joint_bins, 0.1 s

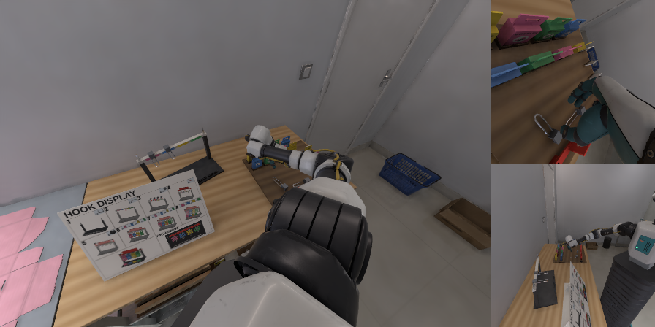R joints -12 63 88 33 -100 90, 232 -650 120, -35 14 -93, -16 -98 -9, 41, tips 15 18 124, 23 74 125, 6 75 125, -10 41 66, -22 39 60. Torso joints 449. Base. Head -56 46. Camera 35 -73 732, 39 -57 -72, -82 -57 0

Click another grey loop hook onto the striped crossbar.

113 136 121 141 136 141 109 128 128 128 128 128 128 128 128 128 128 128 128 128 128 128 128 128 128 128 128 128
